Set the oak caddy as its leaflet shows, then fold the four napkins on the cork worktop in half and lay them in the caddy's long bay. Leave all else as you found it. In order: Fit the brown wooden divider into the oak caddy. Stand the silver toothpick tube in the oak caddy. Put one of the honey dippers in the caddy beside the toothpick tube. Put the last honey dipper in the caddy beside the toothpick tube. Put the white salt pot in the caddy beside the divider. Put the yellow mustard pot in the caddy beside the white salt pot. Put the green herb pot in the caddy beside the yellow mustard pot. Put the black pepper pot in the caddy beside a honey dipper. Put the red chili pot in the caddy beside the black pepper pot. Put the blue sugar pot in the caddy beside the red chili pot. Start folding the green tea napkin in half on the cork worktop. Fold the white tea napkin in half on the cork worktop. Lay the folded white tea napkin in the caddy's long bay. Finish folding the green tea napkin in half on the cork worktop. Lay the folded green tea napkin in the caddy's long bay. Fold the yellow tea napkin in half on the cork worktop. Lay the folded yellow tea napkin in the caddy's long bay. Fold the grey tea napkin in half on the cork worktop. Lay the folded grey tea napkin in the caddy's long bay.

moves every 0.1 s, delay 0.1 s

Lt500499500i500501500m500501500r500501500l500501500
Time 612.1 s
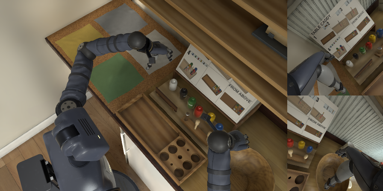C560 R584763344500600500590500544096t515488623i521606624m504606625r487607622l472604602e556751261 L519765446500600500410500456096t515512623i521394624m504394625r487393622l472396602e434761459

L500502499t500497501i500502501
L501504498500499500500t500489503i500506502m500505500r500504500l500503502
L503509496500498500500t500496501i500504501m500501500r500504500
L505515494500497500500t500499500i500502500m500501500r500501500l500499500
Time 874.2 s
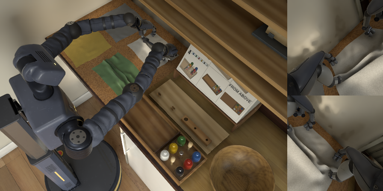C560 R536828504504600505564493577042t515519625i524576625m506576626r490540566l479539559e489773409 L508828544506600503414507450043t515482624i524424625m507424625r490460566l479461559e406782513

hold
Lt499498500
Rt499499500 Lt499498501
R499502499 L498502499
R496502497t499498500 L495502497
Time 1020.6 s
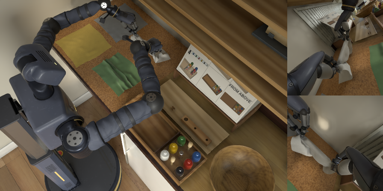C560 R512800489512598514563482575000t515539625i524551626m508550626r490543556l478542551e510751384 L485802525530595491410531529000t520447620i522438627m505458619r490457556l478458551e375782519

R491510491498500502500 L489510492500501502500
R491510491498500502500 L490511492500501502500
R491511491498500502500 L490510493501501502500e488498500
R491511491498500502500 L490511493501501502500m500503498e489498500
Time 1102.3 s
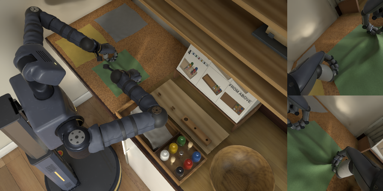C560 R485829461502600502564497577000t517543620i522557623m506558622r490540560l479540555e515765375 L453829498502600501414502450004t516459622i523440624m506440624r491460563l479461557e359763520

R501501501t500507498i500495499m500496499r500501497l500500498 L502500501501500500500t500501501i500498501m500500501
R501501501t500508498i499494499m500496499l500501498 L502501500t501492498i500503499m500504499r500500498l500499499
R501500501501500499500i499493498m500496499 L502501500500500499500t502484494i499507498m500507497l501500497
R502501501t500509497i499493498m500495499r500501499l500501499 L502501501500500499500t502482493i499508497m500508496r500500497l501499497
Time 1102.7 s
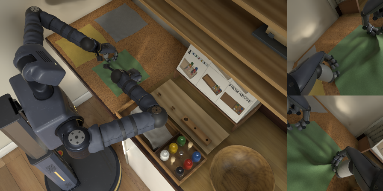C560 R485829461502600502564497577000t517543621i523556624m506557623r490541557l479540552e514765376 L454829499502600502414503450004t516459623i523439624m506441624r491460565l479461558e360763520

R502501501t500510496i499493498l500501499 Lt501489496m500505498r500500497l501499497
R501500501t500508497m499496499r499501499 L501500501t500497499i500503499m500501500
R501500501i499495499m499496499r499501499 L501500501501500499500t499511505i501499502m500499503r499500504l500501504
R501500501501500500500t501508497i499494498 L502500501t499507504m500500503
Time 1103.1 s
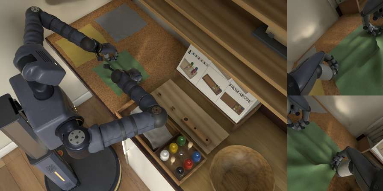C560 R486829461503600503564496577000t516546620i523554624m506553622r490542556l478542551e514765376 L455829499503600502414504450000t516452620i523442624m506444623r491460561l479460555e360763520

R502501502t501508497m500497499r500501499 Li500501501m500501502
Rt501509497i499493498m500497499 L501501500t499500502i500503501m500504501r500500501
R501501501500500499500 L501501501t499498501i500504500m500504500
R501501501t502510496m500497498 L502502501500500499500t500497501i500505500m500505500
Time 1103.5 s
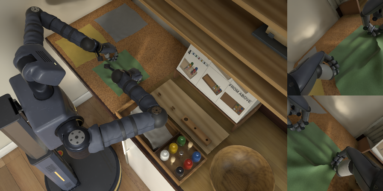C560 R486829462503600504564495577000t515546621i523553624m506552623r490543556l478542551e514765376 L455828499504600503414505450000t515457624i524444626m506446626r490460566l479461560e360763520

R501501502501500499500i498493497m500496498 Lt500496500i500506500m500506500
R502501502 L501503502i500505500m500506500
R502501502 L502503502501500500500i500507499m500505499
Lt501488496i499505498m499505497r500500499l500500499
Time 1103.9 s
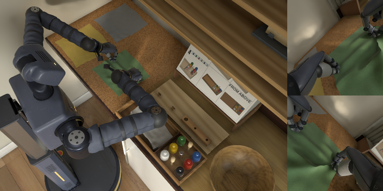C560 R486829462504600505564493577000t515546621i523553624m506551622r490543556l478542551e514765376 L456828500506600503414506450000t515458626i524449626m506451627r490460566l479461560e360764520

Lt501479493i497507497m499507495r500500497l500500498
R501501501 Lt502473489i496509496m499510493l501500497
Lr500500497
Li498510496r500500497l501499497
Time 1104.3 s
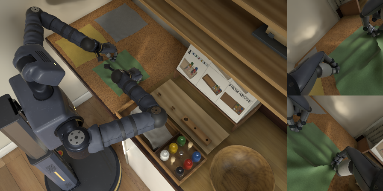C560 R486829463504600505564493577000t515546621i523553624m506551622r490543556l478542551e514765376 L456828500505600504414506450000t515457626i523450625m507451625r490460564l479461558e361764520

L501502501500500499500t502475490i498510496m497510495l500500498
L501501501t501482493i498506497m498506496r500500499l501500500
L501500501t499493497i499502499m498502498r500500502l500500502
L500498500t499508499i501490501m499492500l500500503
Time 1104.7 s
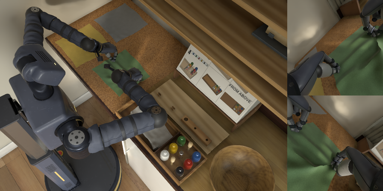C560 R487829463504600505564493577000t515546621i523553624m506551622r490543556l478542551e514765376 L456828500506600504414507450000t516456625i524450625m508451625r490460561l479461555e360764520

L500495500t499502499i500499500m499497500r500500502l500500503
L499494500501500499500t499510499i500491500m500490500r500500502
L499494499t499504500i499498499m500496500r500500502
L498496498501500498500t500511500i500490499m500490500l500500501
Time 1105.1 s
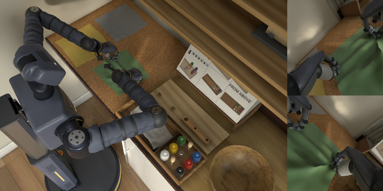C560 R487829463504600505564493577000t516546621i523553624m506551622r490543556l478542551e514765376 L456827500507600504414508450000t515461624i524445626m507445625r490460564l479461559e359763520

L498497498t500504500i500497500m500497500
L498499498500500499500t500509500i500492500m500492500
L498499498501500498500t500503500i500497500m500496500
L498499498t500508500i500492500m500492500
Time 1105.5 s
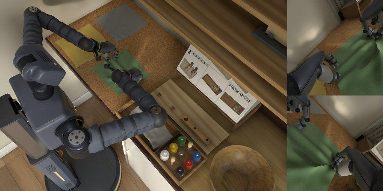C560 R487829463504600505564493577000t516546621i523553624m506551622r490543556l478542551e514765376 L455825499509599505414511450020t515471624i524436625m507436625r490460566l479461560e357763520

L498499499501500499500t500503500i500497500m499497500
L498498499501500498500t500507500i500493500m499493500
L497498498t500503500i500497500m500497500
L498499498501500499500t500507500i500494500m500494500
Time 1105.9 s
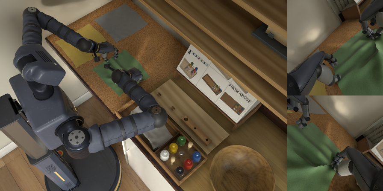C560 R487829463504600505564493577000t516546621i523553624m506551622r490543556l478542551e514765376 L454824498512599507414514450033t515477624i524429625m506429625r490460566l479461560e356763519

L499500498501500499500t500504500i500497500m500497500
L499501499t500504500i500496500m500496500
L499502500m500498500
L500503500
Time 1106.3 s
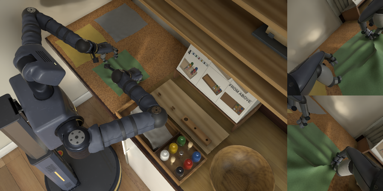C560 R487829463504600505564493577000t516546621i523553624m506551622r490543556l478542551e514765376 L453824498513599508414515450042t515482624i524425625m506425625r490460566l479461560e355764519

L500504500
L500504500
L500504500
L500504500
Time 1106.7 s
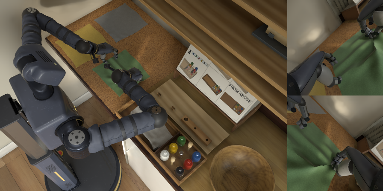C560 R487829463504600505564493577000t516546621i523553624m506551622r490543556l478542551e514765376 L453826498513599508414515450044t515482624i524424625m506423625r490460566l479461560e355764519

L500504500
L501504500
L501503500
hold
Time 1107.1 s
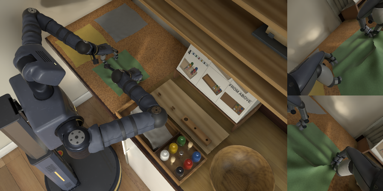C560 R487829463504600505564493577000t516546621i523553624m506551622r490543556l478542551e514765376 L453827498513599508414515451044t515482624i524424625m506423625r490460566l479461560e356765519

L502501501t501500500
L503501503
L504501504
L504502504
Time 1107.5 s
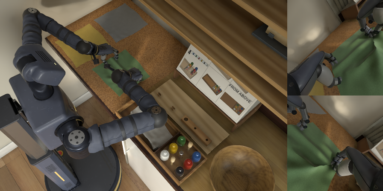C560 R487829463504600505564493577000t516546621i523553624m506551622r490543556l478542551e514765376 L454827498513599508414515450047t515485624i524424625m506423625r490460566l479461560e356765519

L505502504t501497500
L505502504t501495500
L505502504t501494500
L505502505t501492500
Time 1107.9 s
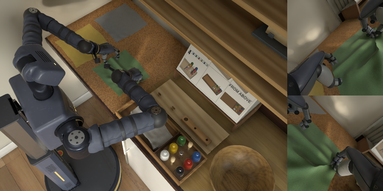C560 R487829463504600505564493577000t516546621i523553624m506551622r490543556l478542551e514765376 L455827499512599507414514451049t515487624i524424625m506423625r490460566l479461560e357765520

L505502505t501492500
L505502505t500492500e503498501
L505502505t500492499e503497501
L505502504
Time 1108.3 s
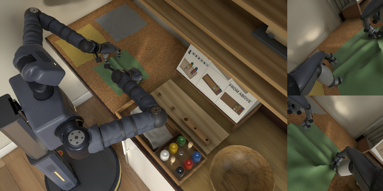C560 R487829463504600505564493577000t516546621i523553624m506551622r490543556l478542551e514765376 L457827500512599507414514451046t516485625i524424625m506423625r490460566l479461560e359764520

L505501504t500494499
L504501504t500496500
L504501504
L503500503t500502500
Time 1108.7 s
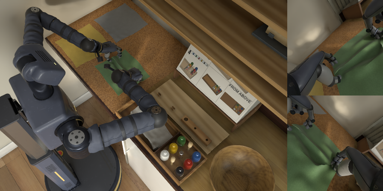C560 R487829463504600505564493577000t516546621i523553624m506551622r490543556l478542551e514765376 L459827502513599507414515451041t515479624i524424625m506423625r490460566l479461560e360764520

L503501503t500502500
hold
Lt499501500
hold
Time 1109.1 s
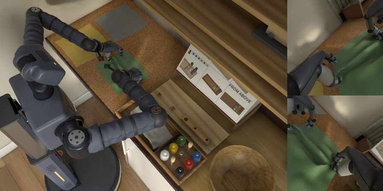C560 R487829463504600505564493577000t516546621i523553624m506551622r490543556l478542551e514765376 L459827503513599508414515450044t516482624i524424625m506423625r490460566l479461560e360764520

hold
Rt501509496i499493497m500498499r500500501l500500501 L500500500i500501500m500501500
R501500500t501500500i500499499m500503501r500499504l501499503 L500499500i499500500m500499500
R500499500t500491503i501505501m501507503r500498509l501498506 L499498500500500500500t500495500i499502500m500502500l500500499
R500498500499500501500t499487503i500507501m501509503r500499506l501498507 L499496500499500501500t501488498i499505499m500505499r500500498l501500497
R499497500t499485503i501509501m500510502r500500502 L499495499t500499500i500501500m500501500r500500501l501500500
R499497500499500501500i500504500m500504500r500500502l500499502 L498495499499500501500t500495500i500503500m500503500r500499499l501500500
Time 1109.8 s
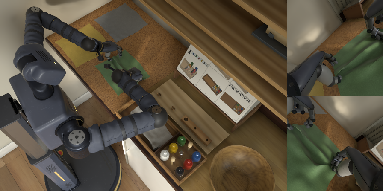C560 R487828463503600504564495577006t515538624i524559625m507559625r490541563l479539558e514765376 L459826503512599507414514450033t516475623i523427625m506427625r490460565l479461558e360763520

R499498500499500501500t500492500i500506500m500506500l500500501 L498496499499500502500t499503501i501501501m500502501r500500501l500500502
R500498499l500500501 L498497499499500502500t500498500i500501500m500502500
R499498499r500500501 L498499498499500502500t500491498i500505499m500505499r500500499l500500499
R499498499t500499500i500501500r500499501 L497499498499500503500t499500500i500501500m500501500r500500501l500500501
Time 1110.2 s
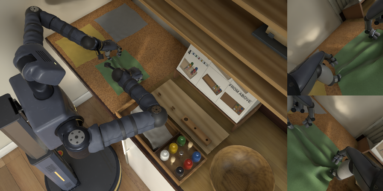C560 R486828463503600503564496577021t515528624i524565625m506565625r490541565l478539559e514764376 L458825502510599506414511450033t515476624i524428625m506428625r490460565l479461559e360763520

L497499498499500503500t500496500i500503500m500503500r500499500l500500499
R499499499 L497499498498500502500t500502502m500502501r500500501l500500501
R499499499 L497499498498500502500t500500501i500504500m500504500
R499498499 L497499498499500503500t500498500i500501500m500501500
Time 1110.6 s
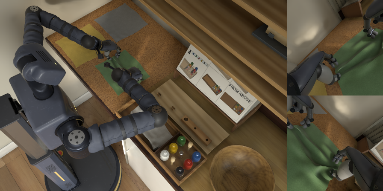C560 R486827462503600503564496577023t515527624i524566625m506566625r490540566l478539560e514764376 L457824501506600503414507450025t515472624i523432625m506432625r490460566l479461559e360762520

L498500498t501490497i500505499m500505498r500500498l500500498
R499500499 L499501499499500501500t500498499i500499500m500501500r499500500l501500500
R499500498 L499502500499500501500t500494498i500502499m500503499r500500499l500500499
L499502500t501491497i499504499m500504498r500500497l500500498
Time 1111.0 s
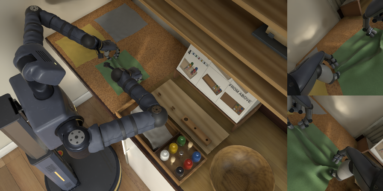C560 R486827462503600503564496577023t515527624i524566625m506566625r490540566l478539560e515764376 L456825501503600502414504450017t516467623i523434625m506435624r490460565l479461559e360762520

R500500499 L500502499t501487497i499506499m500506498r500500497l501500497
R499501498 L500502499r500500497l501499497
L500503500t499510503i501495501m500496502r500500503l500500503
R500501499 L500503500t499515504i501496502m500494503r500500502l500500502
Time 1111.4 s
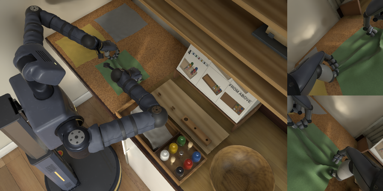C560 R485827461503600503564496577023t515527624i524566625m506566625r490540566l478539560e515764375 L456825500503600502414503450001t516456620i522439624m506441623r490460562l479461556e360762520

R500502500 L500503500m500495502r500500502
R500502500 L500503500r500500502l500500501
R500502500 L500503500
R500502500 L500503500
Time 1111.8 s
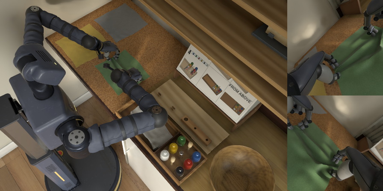C560 R485827461503600503564496577023t515527624i524566625m506566625r490540566l478539560e515764375 L456827500503600502414503450020t515470624i523435626m506435625r490460565l479461558e360763520

R500503500 L500503500
L500503500
R500502500
L500502499
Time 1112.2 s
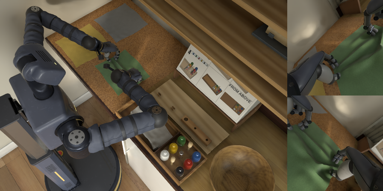C560 R485828461503600503564496577023t515527624i524566625m506566625r490540566l478539560e515765375 L456828501503600502414503450020t515471624i523435626m506435625r490460566l478461559e361763520

Rt500501500
L500501500
Lt500501500
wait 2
R500500500
R500499500 Lt500502501
R500496500
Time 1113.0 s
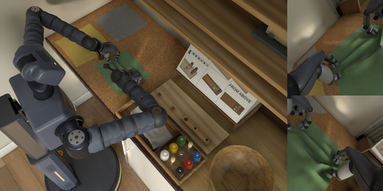C560 R485828461502600503564496577023t515528624i524566625m506566625r490540566l478539560e515765375 L456828500503600502414503450020t515471624i523435626m506435625r490460566l478461559e361763520

R500493500
R499493499
R498495498
R497498497
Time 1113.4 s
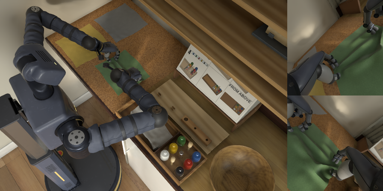C560 R485826461503600503564496577023t515528624i524566625m506566625r490540566l478539560e515763375 L456828500503600502414503450021t515471625i523435626m506435625r490460566l478461559e361763520

R496500496
R496501497
R497502498
R498503499
